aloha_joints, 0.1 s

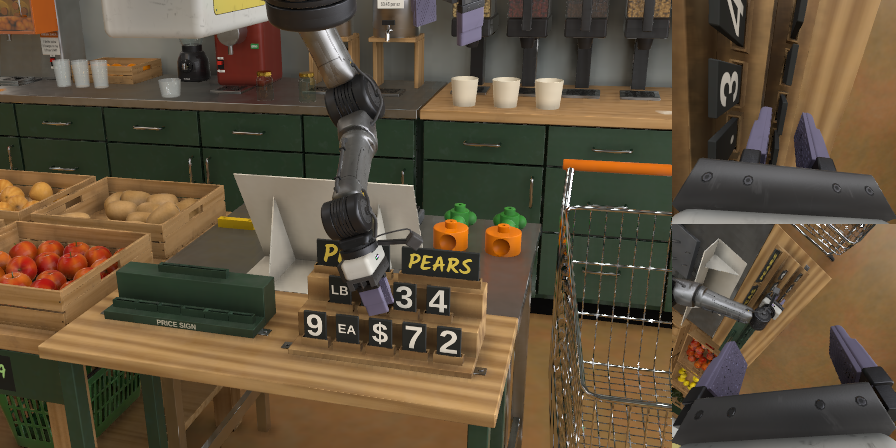R joints 79 34 -72 115 -90 89 31, 449 -69 620, -1 27 -96, 75 -63 -19, 94. L joints 25 14 -90 80 5 -66 -92, 323 10 115, 34 0 -94, 0 -100 0, 29. Torso joints 723. Camera 666 -1267 741, -30 89 -34, 95 31 -3
[0.438, 0.242, -1.578, 1.392, 0.095, -1.154, -1.601, 0.31, 1.374, 0.598, -1.254, 2.013, -1.567, 1.555, 0.536, 1.00, 0.723]

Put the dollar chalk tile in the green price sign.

[0.432, 0.230, -1.580, 1.354, 0.090, -1.126, -1.598, 0.21, 1.374, 0.599, -1.253, 2.013, -1.567, 1.554, 0.535, 1.00, 0.723]
